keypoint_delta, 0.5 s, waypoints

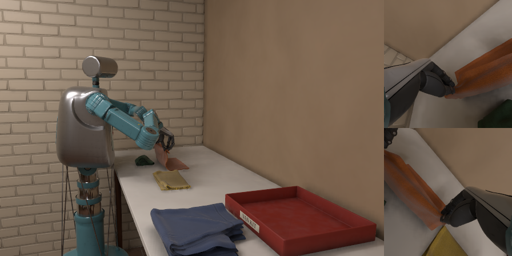R -147 387 1865, 0 100 -1, 88 0 47, 1, tips 15 36 125, 21 51 126, 5 53 124. L -226 388 2091, 0 100 0, -83 0 -55, 0, tips 13 -38 125, 21 -51 125, 5 -53 126. Base. Camera 520, 0 14 99, 100 -1 0

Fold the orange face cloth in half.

R550539521505500502497500498t504532485i498478489m499492496 L548538522502500500502500500t506466484i499520490m500511494 B500500500
